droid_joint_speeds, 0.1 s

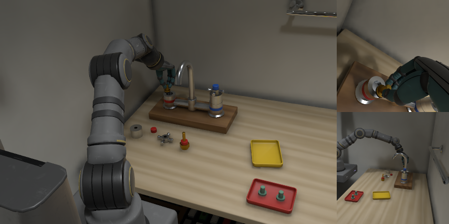R joints -26 46 -10 62 -23 47 54, 646 150 128, -1 0 -100, 93 -37 -1, 4, tips 13 30 104, 17 49 105, 4 45 105. Torso joints 461. Base. Camera -385 -404 763, 74 40 -54, 43 -90 -8

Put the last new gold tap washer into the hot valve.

[0.00, 0.00, -0.01, 0.00, 0.01, 0.00, 0.00, 1.00, 0.000, 0.000, 0.000, 0.000, 0.000, 0.000, 0.000, 0.000, 0.000, 0.000, 0.000, 0.000, 0.00]
